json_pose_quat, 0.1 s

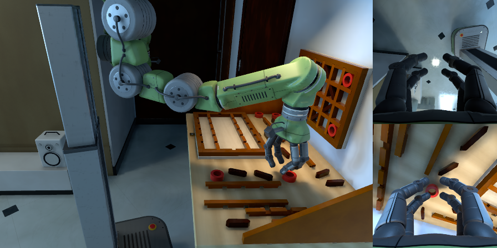R 450 -470 56, 0 1 -100, -22 97 1, 20, tips 18 -18 147, 18 18 147, -18 18 147, -18 -18 147. L 205 480 57, 1 0 -100, -18 -98 0, 30, tips 18 23 147, 18 -23 147, -18 -23 147, -18 23 147. Base. Camera 20 -927 445, 27 86 -43, 96 -29 1
{"right": {"position": [0.450, -0.470, 0.056], "rotation": [0.001, -0.112, 0.994, 0.006], "gripper": 0.020, "thumb": [0.018, -0.018, 0.147], "index": [0.018, 0.018, 0.147], "middle": [-0.018, 0.018, 0.147], "ring": [-0.018, -0.018, 0.147]}, "left": {"position": [0.205, 0.480, 0.057], "rotation": [0.000, -0.996, 0.092, -0.003], "gripper": 0.030, "thumb": [0.018, 0.023, 0.147], "index": [0.018, -0.023, 0.147], "middle": [-0.018, -0.023, 0.147], "ring": [-0.018, 0.023, 0.147]}, "base": [0.000, 0.000, 0.000]}

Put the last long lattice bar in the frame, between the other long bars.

{"right": {"position": [0.447, -0.512, 0.057], "rotation": [-0.002, -0.034, 0.999, 0.003], "thumb": [0.018, -0.018, 0.146]}}
